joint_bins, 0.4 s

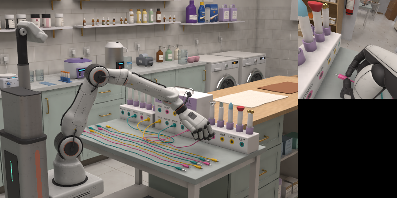R joints 22 18 97 -58 47 98, 676 -336 52, 42 -2 -91, -7 -100 -1, 0, tips 24 53 154, 26 80 156, 10 64 89, -14 60 80, -31 59 72. Torso joints 309. Base. Camera -1011 -1597 746, 69 69 -22, 70 -71 0

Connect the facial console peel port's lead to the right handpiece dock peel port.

127 139 119 133 117 123 0 129 127 128 128 128 128 128 128 128 128 128 128 128 128 128 128 128 128 128
